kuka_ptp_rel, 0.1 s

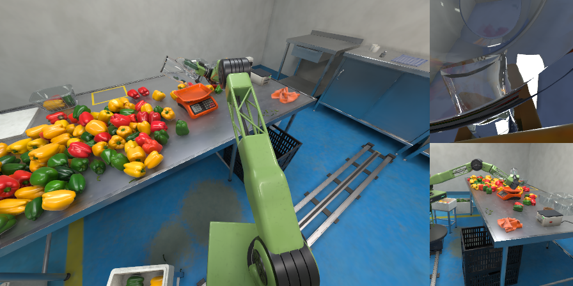R joints -13 62 57 116 105 66, 1036 438 1130, -22 84 50, -97 -26 1, 21. Torso joints 528. Base. Camera 20 198 1449, 68 3 -73, 4 -100 0

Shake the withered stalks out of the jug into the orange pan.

PTP_REL {A1 0.26, A2 0.15, A3 0.10, A4 0.59, A5 0.81, A6 0.28}
GRIP(1.4)
